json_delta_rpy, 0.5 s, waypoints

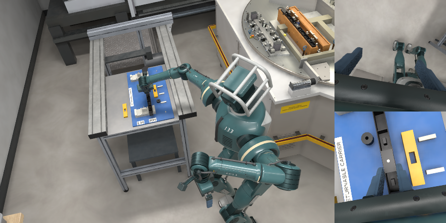R 347 -766 58, -11 -49 -87, -98 18 2, 25. L 366 317 447, 0 0 -100, 0 -100 0, 110. Base. Camera 550 869 1560, -13 -67 -73, -93 33 -14

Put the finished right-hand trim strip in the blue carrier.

{"right": {"position": {"x": -0.9, "y": -0.6, "z": -1.0}, "rotation": {"roll": -0.1, "pitch": 0.0, "yaw": 0.0}, "grip": 0.38}, "left": {"position": {"x": -0.1, "y": 0.0, "z": 0.1}}}
